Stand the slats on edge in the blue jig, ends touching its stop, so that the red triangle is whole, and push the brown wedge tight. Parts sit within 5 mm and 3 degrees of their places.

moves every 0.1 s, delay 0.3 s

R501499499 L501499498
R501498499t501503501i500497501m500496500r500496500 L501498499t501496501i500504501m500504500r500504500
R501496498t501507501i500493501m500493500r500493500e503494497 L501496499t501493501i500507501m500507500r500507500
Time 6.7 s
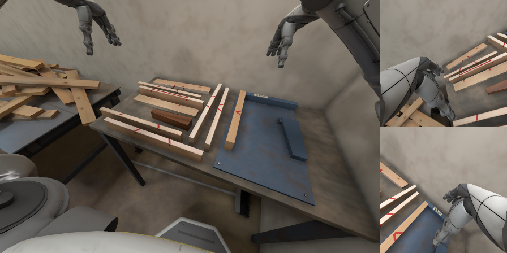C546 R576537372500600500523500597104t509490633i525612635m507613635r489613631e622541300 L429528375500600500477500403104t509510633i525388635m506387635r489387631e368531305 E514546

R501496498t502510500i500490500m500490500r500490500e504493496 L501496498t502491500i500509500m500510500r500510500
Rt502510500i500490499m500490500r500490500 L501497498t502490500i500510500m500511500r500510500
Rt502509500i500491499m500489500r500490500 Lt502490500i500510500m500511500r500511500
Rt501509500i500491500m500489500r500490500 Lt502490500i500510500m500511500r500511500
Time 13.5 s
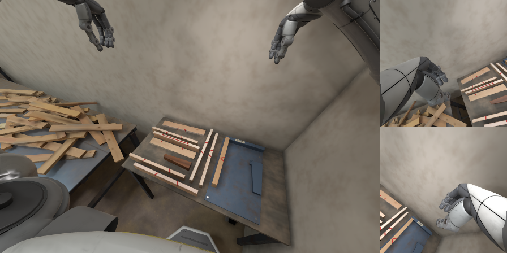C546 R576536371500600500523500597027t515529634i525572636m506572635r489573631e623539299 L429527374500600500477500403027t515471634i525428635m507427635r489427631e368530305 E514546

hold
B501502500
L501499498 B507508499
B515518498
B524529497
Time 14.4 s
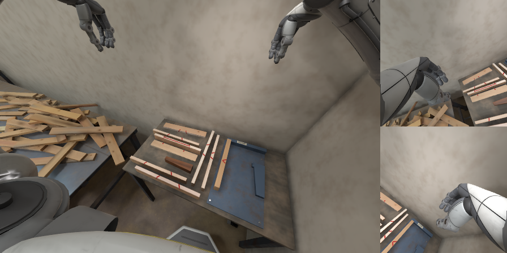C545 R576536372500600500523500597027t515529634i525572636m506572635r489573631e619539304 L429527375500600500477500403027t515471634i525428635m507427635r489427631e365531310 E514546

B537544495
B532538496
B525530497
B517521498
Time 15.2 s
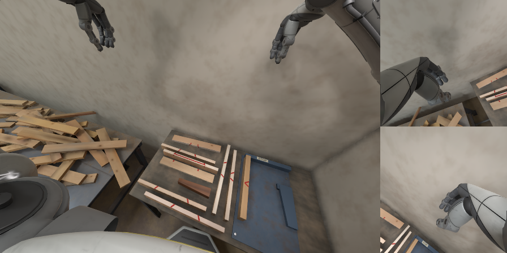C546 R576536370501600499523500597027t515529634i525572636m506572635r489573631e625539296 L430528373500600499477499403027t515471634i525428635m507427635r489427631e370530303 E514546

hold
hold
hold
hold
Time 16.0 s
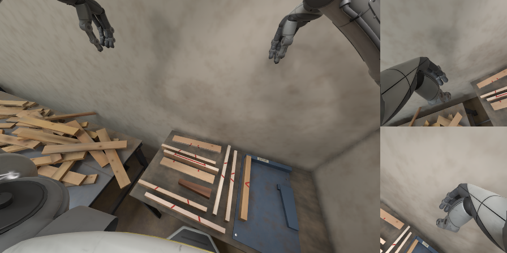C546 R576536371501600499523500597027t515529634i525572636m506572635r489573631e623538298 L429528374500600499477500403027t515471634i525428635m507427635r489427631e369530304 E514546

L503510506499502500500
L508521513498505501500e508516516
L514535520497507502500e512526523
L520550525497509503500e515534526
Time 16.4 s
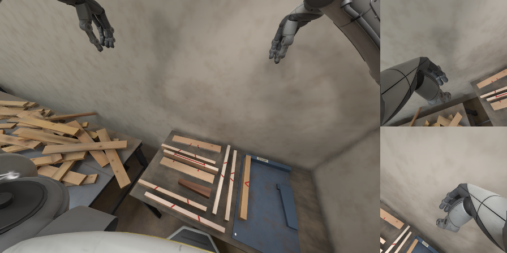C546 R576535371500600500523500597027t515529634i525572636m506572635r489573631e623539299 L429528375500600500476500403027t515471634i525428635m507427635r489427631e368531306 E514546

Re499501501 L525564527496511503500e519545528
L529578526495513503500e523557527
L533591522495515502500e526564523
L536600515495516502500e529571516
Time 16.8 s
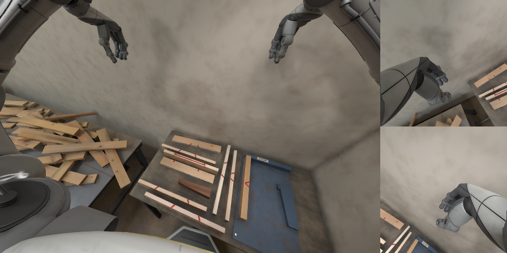C546 R576535371500600500523500597027t515529634i525572636m506572635r489573631e623539299 L436546385496600495465494407027t515471634i525428635m507427636r489427631e375546316 E514546

L540606505495516501500e533578509
L543608495496516500500e536579500
L544606485497516500500e537577490
L544599476497515499500e538572483
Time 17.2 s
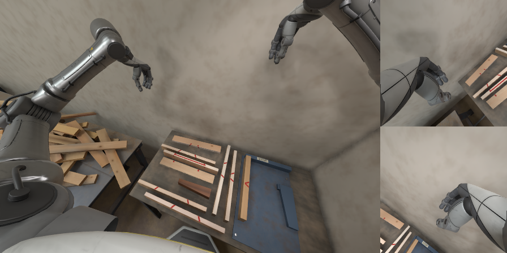C546 R576535371500600500523500597027t515529634i525572636m506572635r489573631e623539298 L452593393491599486443483420027t515471634i525428635m507427636r489427631e386576322 E514546

L543589469497514499500e537565478
L540577467498512498500e534556475
L535563468499510498500e530545475
L529549471500508498500e526534478
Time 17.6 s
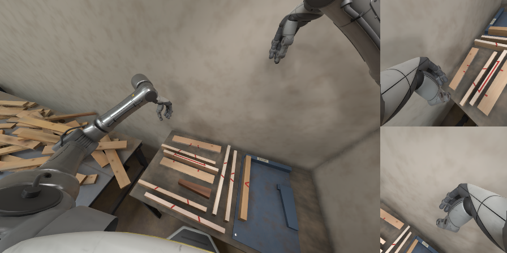C546 R576536371500600500523500597027t515529634i525572636m506572635r489573631e623539298 L469633386489598483427480434027t515471634i525428635m507427636r489427631e402607315 E514546

L522534477500506499500e520524483
L513520485500504499500e513514490
L505508493e507506496
R499499499
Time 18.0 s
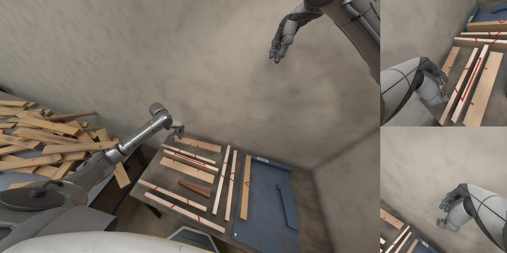C546 R576535371500600500523500597027t515529634i525572636m506572635r489573631e622539299 L483659374489598482418481446027t515471634i525428635m507427636r489427631e412623305 E514546

hold
hold
hold
hold
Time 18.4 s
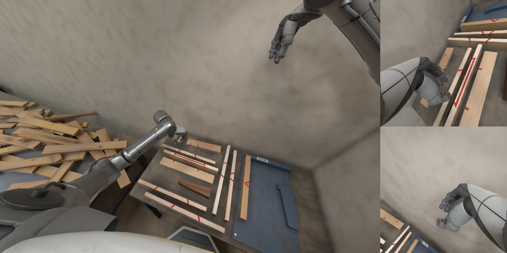C546 R576536371500600500523500597027t515529634i525572636m506572635r489573631e622539299 L485663372489598483417481448027t515471634i525428635m507427636r489427631e413625304 E514546

hold
L499499499
hold
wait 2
R499502498500499500500
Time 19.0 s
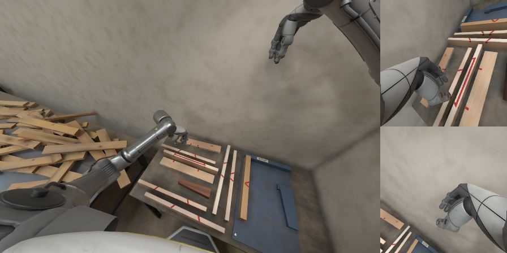C546 R576536371500600500523500597027t515529634i525572636m506572635r489573631e622539299 L485662372489598483417481448027t515471634i525428635m507427636r489427631e413625303 E514546

R497511499499497499500
R494525500496493498500e497518504
R490541500494489497500e495530506 L500499500
R486557499493485496500e494542505
R482570495492481496500e493553502
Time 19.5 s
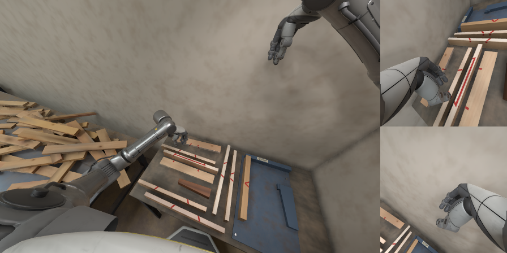C546 R575539371502600498520501598027t515529634i525572636m506572635r489573631e622542299 L485662372489598483417481448027t515471634i525428635m507427636r489427631e413625304 E514546

R478579489491478496500e490562499
R474584482491475497500e488566494
R470588475491473499500e486571487
R467586469492472502500e483574480
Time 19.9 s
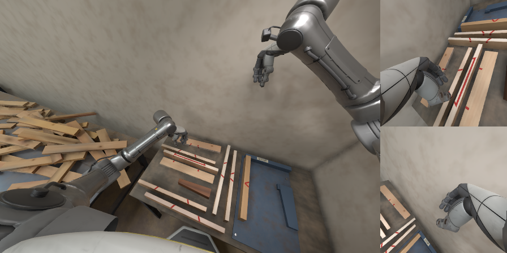C546 R568566370509599488495512599027t515529634i525572636m506572635r489573631e619565300 L485663372489598482417481448027t515471634i525428635m507427636r489427631e413625303 E514546

R465582462494472504500e479574474
R464575458495473506500e476571468
R464565456497475507500e474565463
R465555455499478508500e473558460
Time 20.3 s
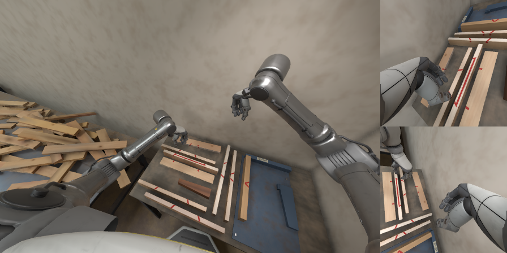C546 R555604358516597481456524586027t515529634i525572636m506572635r489573631e612596291 L485662372489598483417481448027t515471634i525428635m507427636r489427631e413625303 E514546

R467545458500481509500e474549460
R471535463501484508500e475540463
R475526468502487508500e477532467
R481518474502490506500e482523473
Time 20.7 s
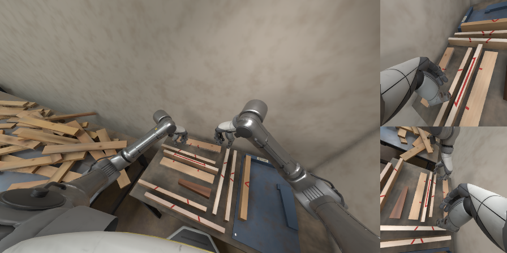C546 R539632340512598484426520564027t515529634i525572636m506572635r489573631e601622274 L485662372489598483417481448027t515471634i525428635m507427636r489427631e413625304 E514546

R487511482502494504500e487515481
R493506489501497503500e492508490
R497502495
hold
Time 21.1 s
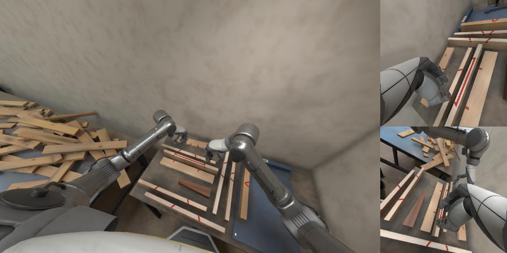C546 R529642328505599488414510550027t515529634i525572636m506572635r489573631e593634261 L485662372489598483417481448027t515471634i525428635m507427636r489427631e413625304 E514546

hold
hold
E499501
E484506
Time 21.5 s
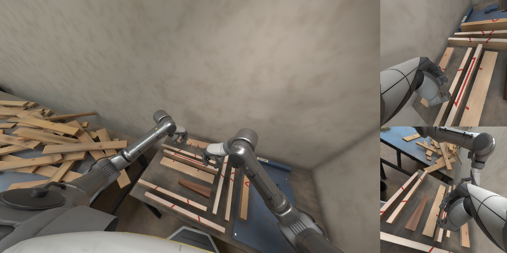C546 R527643326503599489413508548027t515529634i525572636m506572635r489573631e593634260 L485662372489598483417481448027t515471634i525428635m507427636r489427631e413624304 E514546

E456516
E428526
E414531
E424528
E451518
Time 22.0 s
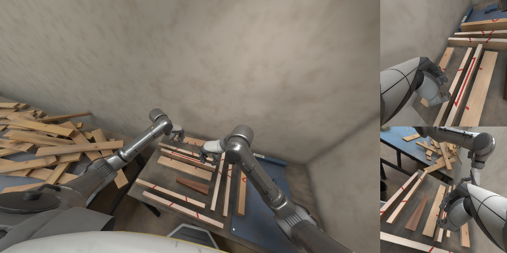C548 R518643329504599489408508539027t515529634i525572636m506572635r489573631e589634270 L471662370491598482423481439027t515471634i525428635m507427636r489427631e406624295 E508548

hold
hold
hold
hold
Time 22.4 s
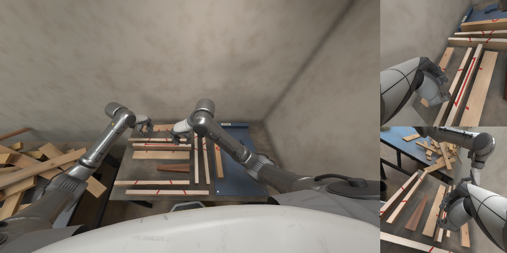C554 R488641331507599491401508510027t515529634i525572636m506572635r489573631e574632295 L431660356497598480444481419027t515471634i525428635m507427636r489427631e392622266 E491554

hold
hold
R507506502500498500500t500502500i500498500m500498500r500498500
R515514506500497501500t501507499i500495499
R527524512500496502500t500502500i500498500m500499500
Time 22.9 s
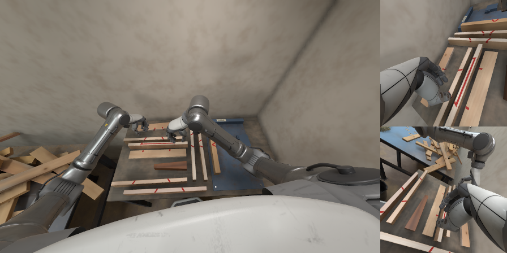C554 R487641330507599491401508509027t515529634i525572636m506572635r489573631e573632297 L429659355497598480445481418027t515471634i525428635m507427636r489427631e391622264 E490554

R536533517500494503500m500499500
R542539519500493503500e532497488
R543541520500492503500e528495490
R542541521500492503500e525494494
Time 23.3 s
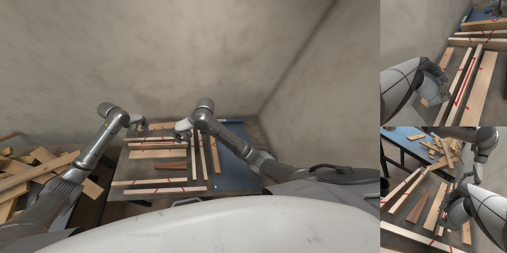C554 R497651336506599491400506502022t516532634i525570636m506571635r489571631e583631293 L429659355497598480445481418027t515471634i525428635m507427636r489427631e391622264 E490554

R540540520500493502500e520494497
R531538515500495502500
R521534509501497501500
R512525504501498500500
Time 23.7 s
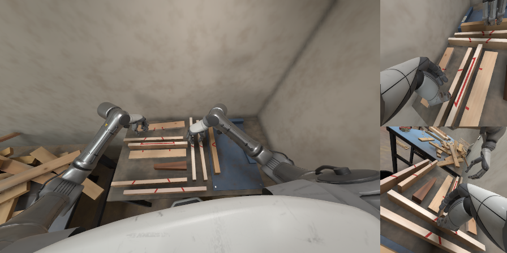C554 R515669345502600491401501490022t515531634i525570636m506570635r489571631e594629290 L429659355497598480445481418027t515471634i525428635m507427636r489427631e391622264 E490554

R504515500
R500506499
hold
hold
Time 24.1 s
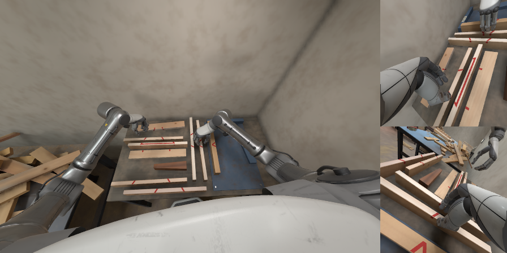C555 R520681348501600491401500487022t515531634i525570636m506570635r489571631e595629289 L429659355497598480445481418027t515471634i525428635m507427636r489427631e391622264 E490554

hold
hold
R499499499
R498499499
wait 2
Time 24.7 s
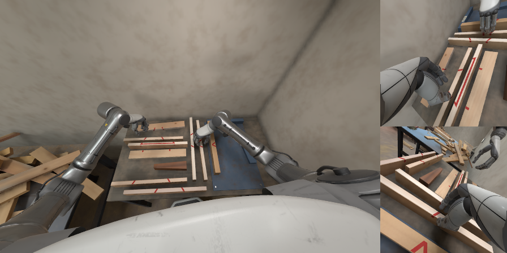C555 R520681348501600491401500487022t515531634i525570636m506570635r489571631e595629289 L429659355497598480445481418027t515471634i525428635m507427636r489427631e391622264 E490554

hold
R501503499
R501508499500501501500
R500512499
R500513499
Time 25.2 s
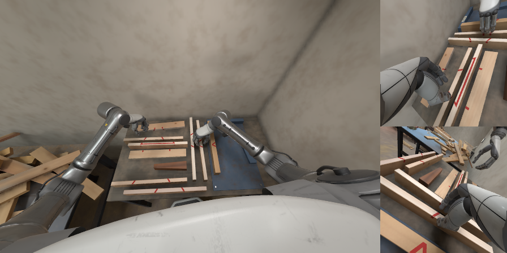C555 R520682348501600491401500487022t515531634i525570636m506570635r489571631e595629289 L429659355497598480445481418027t515471634i525428635m507427636r489427631e391622264 E490554

R500510499
R500507499
hold
R500500499
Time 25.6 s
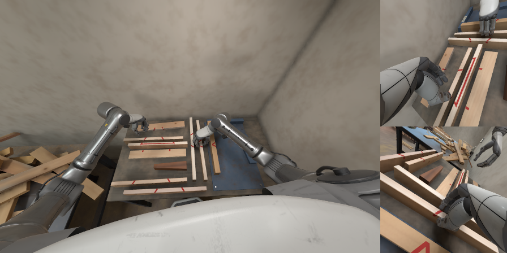C555 R520687348501600491401499488023t515531634i525570636m506570635r489571631e594630288 L429659355497598480445481418027t515471634i525428635m507427636r489427631e391622264 E490554

hold
hold
Rt500503500i500495500m500497500r500496500
Rt501504500i500494500m500495500r500495500
Rt501504500i500498499m500495500r500495500
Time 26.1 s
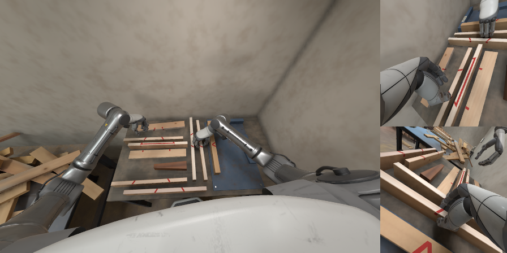C555 R520689348501600491401499488023t515531634i525570636m506570635r489571631e594630288 L429659355497598480445481418027t515471634i525428635m507427636r489427631e391622264 E490554

Rt500499500m500495500r500495500
Rt501507498i500493498m500498499r500494500
Rt502521493i499486496m500495497r500495499
Rt504534486i498481494m500493496r500495498
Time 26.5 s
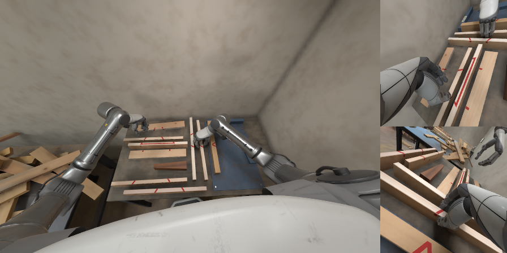C555 R520688348501600491401499488018t516533635i525568635m506566636r489566632e594630288 L429659355497598480445481418027t515471634i525428635m507427636r489427631e391622264 E490554

Rt504536484i497481492m500492496r500494498
R500497499t504535485
R500493499t504534485i496480492r500494498
R500484499t504534485
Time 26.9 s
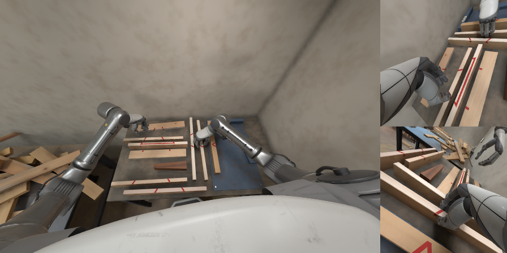C555 R520689348501600491401499488014t516534634i526565635m507565635r489564632e594630288 L429659355497598480445481418027t515471634i525428635m507427636r489427631e391622264 E490554

R500472499501500499500t504534485
R501462498t504534485
R504456498500500501500t504534485e509492506
R514459497499500503500t504534485e514492500
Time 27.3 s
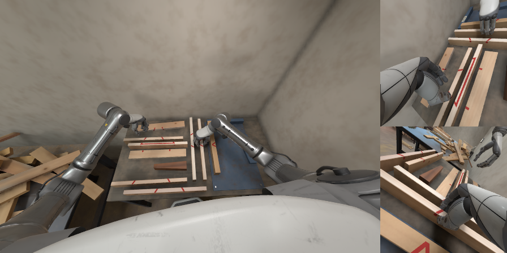C555 R520682348501600492401500487014t516535634i524566636m507565635r489563632e595629288 L429659355497598479445481418027t515471634i525428635m507427636r489427631e391622264 E490554

R529470494499501505500t504534485
R545483491499501508500t504534485
R557493489499502510500t504534485
R557500490499502510500t503534485
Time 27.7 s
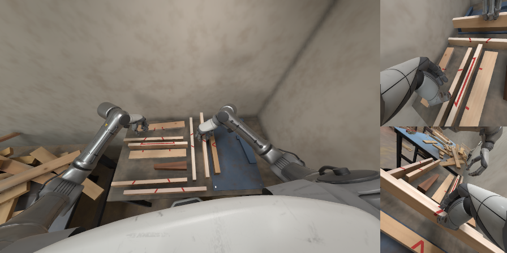C555 R526666346497600492401496488014t516535634i523566636m507565635r489563632e604626287 L429660355497598479445481418027t515471634i525428635m507427636r489427631e391622264 E490554

R547506491499501508500t503534485
R533509494499501505500t503534485
R516510497t503534485
R505507498500500501500t503534485
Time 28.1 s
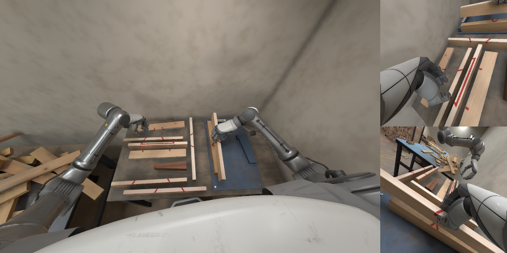C554 R548665343483598491402482491014t516535634i523566636m507565635r489563632e617621274 L429659355497598480445481418027t515471634i525428635m507427636r489427631e390622264 E490554

Rt503533485
Rt503533485
R500498499500500499500t503533485i498479491r500494498
R500499499t503533486
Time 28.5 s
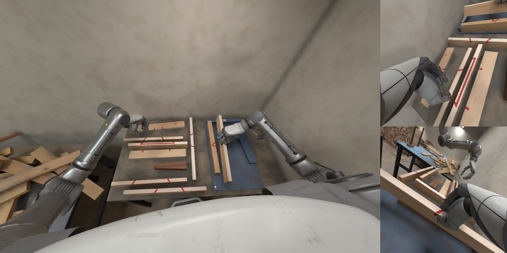C555 R553669342480597491403479491014t516535634i523566636m507565635r489563632e619621271 L429660355497598479445481418027t515471634i525428635m507427636r489427631e391622264 E490554

Rt503533486i499478491
Rt503533486m499493497
Rt503533485
R499498499t503534486i496480492
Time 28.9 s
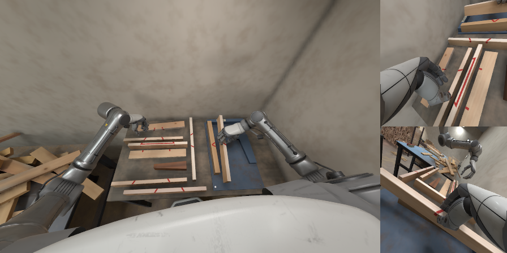C554 R553669342480598491402480491014t516535634i524566636m507565635r488563632e619621272 L429660355497598480445481418027t515471634i525428635m507427636r489427631e391622264 E490554

Rt503534485r500492497
Rt503534486
Rt503534485
Rt503534485i497479491
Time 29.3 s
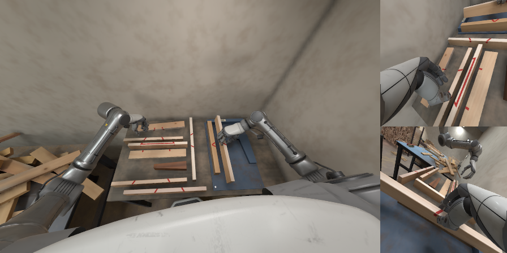C554 R552669342481598491402480491014t516535634i525565636m506565635r488564632e619621272 L429660355497598480445481418027t515471634i525428635m507427636r489427631e391622264 E490554

R499500499500500501500t503534485
R500507499499499503500t503534485e493506501
R500515500499499506500t503534486m500494498
R500524501499499509500t503534486
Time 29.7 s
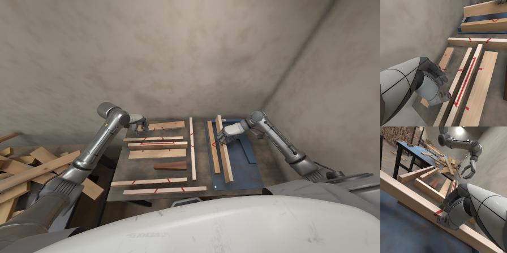C554 R552669342480598491403479491014t516534634i526565635m506565635r488563632e619621272 L429660355497598480445481418027t515471634i525428635m507427636r489427631e391622264 E490554

R501529502499499511500t503534486
R500527502499500510500t503534485
R498521503499500508500t503534485
R496514504500500505500t503534485
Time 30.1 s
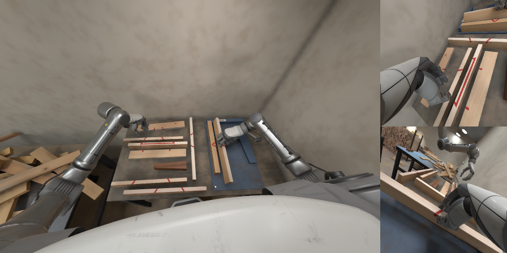C554 R552679343468594488406467490014t516534634i526564635m506565635r488563632e614625272 L429659355497598480445481418027t515471634i525428635m507427636r489427631e391622264 E490554

R495507504t503534485
R496503503t503534485
R497500503500500500500t503534486
Rt503534486
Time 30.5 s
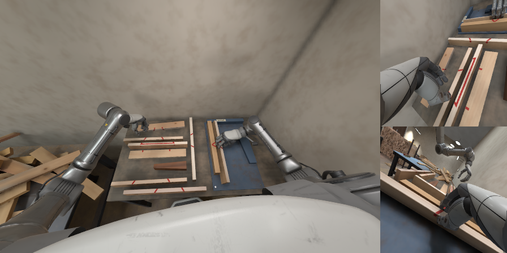C555 R550686345460591488409459491014t516534634i526564635m506565635r488563632e609627275 L429659355497598480445481418027t515471634i525428635m507427636r489427631e391622264 E490554

Rt503534486
Rt503534486
Rt503534486
R498499500t502526491i496484494m500496499r501494498
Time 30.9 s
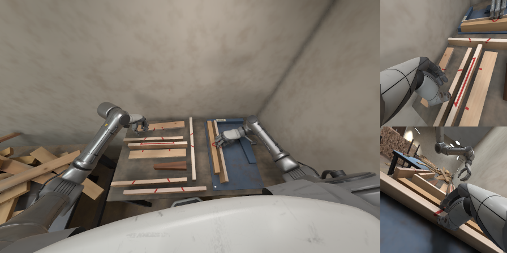C554 R550686346460591488409459491014t516534634i526564635m506565635r488563632e608627276 L429659356497598480445481418027t515471634i525428635m507427636r489427631e391622264 E490554

Rt500509497i499495498m500499499r500498499
Rt500499500i501500500m500501500r500501500
Ri501501500
Rm500501500r500501500
Rt500500499i500501500m500502500r500501500
Rt500498499i500503499m500504500r500503500
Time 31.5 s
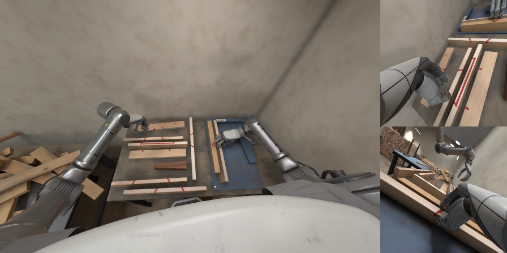C554 R550686346460591488409459491018t515531634i527566636m507565635r488564632e608627276 L429659356497598480445481418027t515471634i525428635m507427636r489427631e391622264 E490554

Rt500497499i500504499m500506500r500504500
Ri500503500m500506501
R499498499500501500500t500499500m500506501
R499497498500502501500m500505502
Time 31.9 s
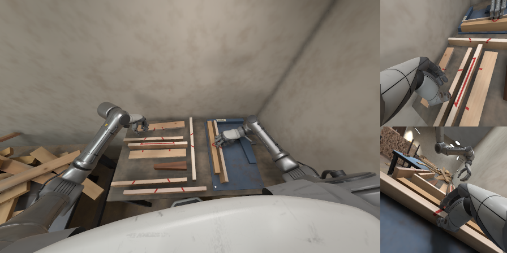C554 R550686346460591488409458491022t515530633i527569635m506567634r488567632e608627276 L429659355497598480445481418027t515471634i525428635m507427636r489427631e391622264 E490554

R497496497500503501500m500505502
R494495497500503501500m500505502
R491496498500502500500
R490497498500502500500
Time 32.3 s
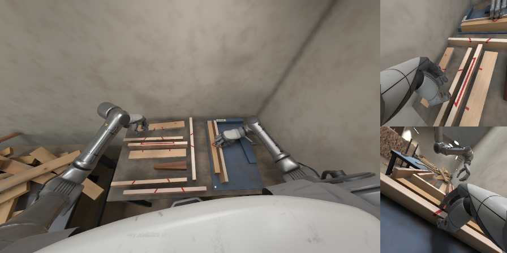C555 R549686346459590489410458493025t515529633i527570635m506569634r488569632e608628274 L429659355497598479445481418027t515471634i525428635m507427636r489427631e391622264 E490554

R491499498
R494499499t500501501i499500500m500499500r500502500
R497499499t500502501m500497500r500503500
hold
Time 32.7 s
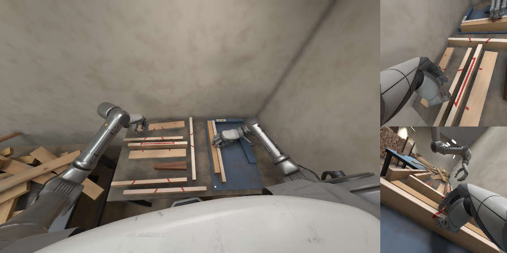C554 R546685345458590490410457496027t515529633i527570635m506573636r488569632e608629273 L429659355497598479445481418027t515471634i525428635m507427636r489427631e391622264 E490554

Rt501504500
Rm500498499
R499499499 L499500500500499500500t500501500i500499500m500499500r500499500
R500496499500500499500t501504499m500498499 L500503508501495499500t499505500i500495500m500496500r500495500
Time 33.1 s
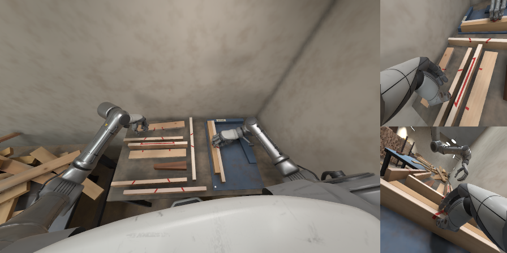C554 R545684345458590490410457496026t515528635i526570635m506571636r488572632e607629273 L429659355497598480445481418027t515471634i525428635m507427636r489427631e391622264 E490554

R502491499501500497500 L501507519503489499500t499508500i500492500m500492500r500492500
R504484499501499492500t501505499 L502513534505479498500t498510500i500490500m500490500r500490500
R505478499500500487500 L502519547507472497500t498511500i500489500m500489500r500490500
R504479500501500486500t500499500m500501500 L503523554509468498500r500493500
R502484500501500489500i499500500r500499499 L504525553510468500500
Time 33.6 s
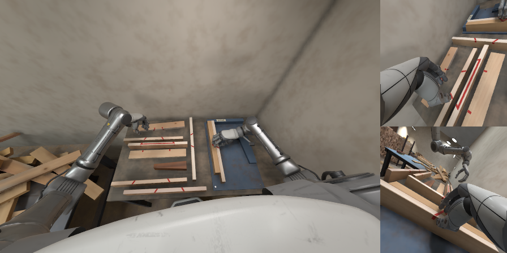C554 R546682345461592490408461496022t515531634i526570635m506569635r488572632e610627272 L429662362501598482456484412039t514477634i525422635m507421636r489421631e397624267 E490554

R500490499500500494500 L504526543509473501500
L504526530507481501500
L502521515504490501500
L500515504502496501500
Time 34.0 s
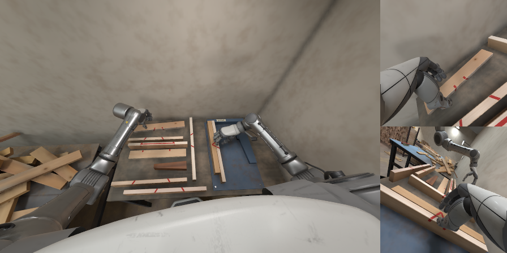C555 R548675345479597491403478495023t515531634i525570635m506570635r488571631e614624273 L431673385509599495499495400057t513486634i525412635m507412636r489412631e415627276 E490554

L500507499502499501500
hold
hold
hold
